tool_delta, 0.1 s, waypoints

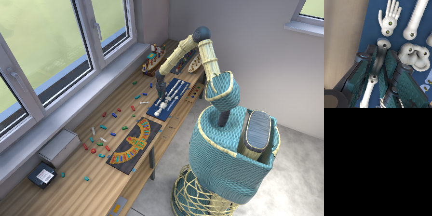R 13 1314 1366, 7 100 -4, 87 -8 -49, 17. Base. Camera 1348, 1 73 68, 100 -1 0

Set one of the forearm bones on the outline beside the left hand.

R500500503500500499497 B500500500
